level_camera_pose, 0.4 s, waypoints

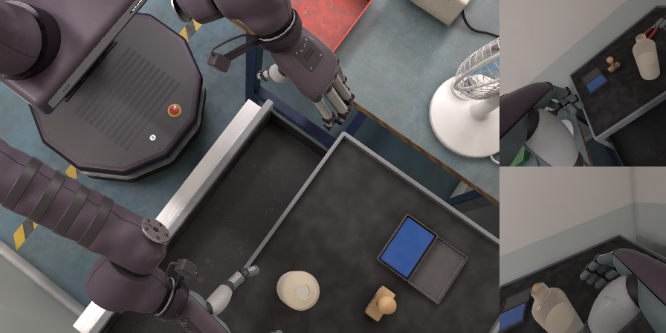R 32 900 -50, 76 60 26, 32 0 -95, 95, tips 15 -13 140, 21 97 141, 4 98 141, -12 97 136, -27 100 121. L 83 814 275, 0 100 0, -80 0 59, 114, tips 15 24 137, 21 -109 141, 4 -109 141, -13 -110 136, -28 -111 118. Camera 2010, 1 98 20, 100 -1 0
R508725237576560526532500405095t500500500i500500500m500500500r500500500l500500500 L521704319500600500420500559114t500500500i500500500m500500500r500500500l500500500

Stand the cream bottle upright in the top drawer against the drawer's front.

R520731241585545528532500405085t500506500i500495500m500494500r500494500l500494500
